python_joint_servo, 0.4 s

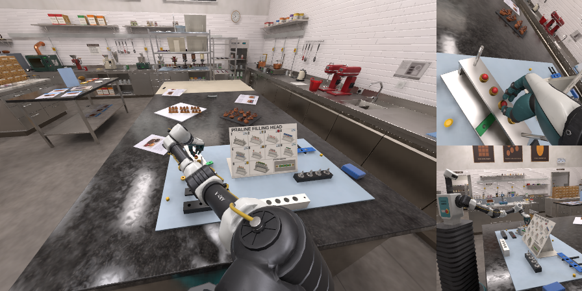R joints 52 28 41 -19 -86 74, 526 -609 123, 0 0 -100, -9 -100 0, 14, tips 15 29 124, 24 56 125, 6 59 126, -10 43 56, -22 42 51. Torso joints 445. Base. Head -58 34. Camera 40 -81 666, 43 -70 -57, -85 -53 0
arm.servo_j([0.908, 0.490, 0.717, -0.324, -1.493, 1.285])
arm.gripper.move(0.014)
arm.move_thumb(0.015, 0.029, 0.124)
arm.move_index(0.024, 0.056, 0.125)
arm.move_middle(0.006, 0.059, 0.126)
arm.move_ring(-0.010, 0.043, 0.056)
arm.move_little(-0.022, 0.042, 0.051)
torso.move(0.445)
base.move(0.000, 0.000, 0.000)
head.move(-1.016, 0.599)

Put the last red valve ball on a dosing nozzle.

arm.servo_j([0.624, 0.671, 1.110, -0.091, -1.628, 1.461])
arm.gripper.move(0.029)
arm.move_thumb(0.015, 0.025, 0.124)
arm.move_index(0.024, 0.068, 0.126)
arm.move_middle(0.006, 0.068, 0.126)
arm.move_ring(-0.010, 0.041, 0.063)
arm.move_little(-0.021, 0.039, 0.056)
